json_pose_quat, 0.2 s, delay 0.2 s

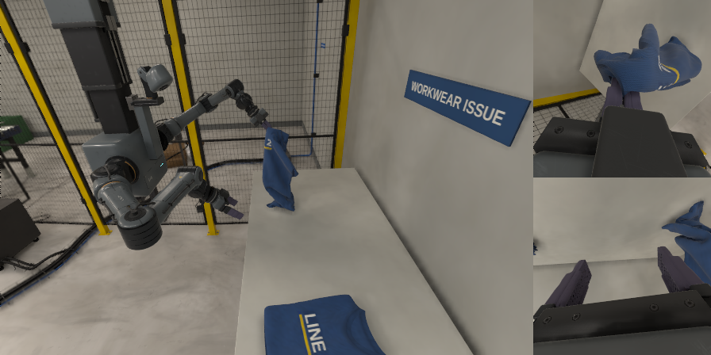R 468 -139 1047, 66 25 -71, -35 94 0, 94. L 626 280 1252, 65 -7 -76, -74 -30 -61, 6. Base. Camera 644 -1037 1713, -4 87 -49, 100 2 -5
{"right": {"position": [0.468, -0.139, 1.047], "rotation": [0.375, -0.165, 0.910, 0.069], "gripper": 0.094}, "left": {"position": [0.626, 0.280, 1.252], "rotation": [0.178, -0.747, 0.566, -0.301], "gripper": 0.006}, "base": [0.000, 0.000, 0.000]}

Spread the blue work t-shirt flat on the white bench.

{"left": {"position": [0.606, 0.259, 1.347], "rotation": [0.196, -0.728, 0.552, -0.357], "gripper": 0.002}}
